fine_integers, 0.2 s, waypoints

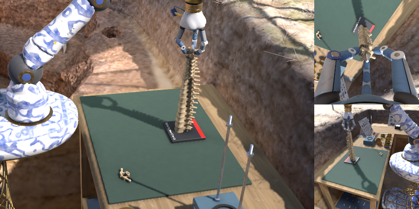R 639 13 368, 8 2 -100, 100 3 8, 37, tips 0 -27 146, 24 14 146, -22 12 146. Base. Camera 48 -1508 1110, 25 82 -52, 96 -26 6
63885,1261,36787,21608,22172,1053,3685,0,-2698,14620,2351,1363,14587,-2190,1229,14621,0,0,0

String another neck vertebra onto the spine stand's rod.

63901,1264,35465,21604,22167,1071,2194,0,-1592,14240,953,597,13961,-640,391,13964,-8,-3,1
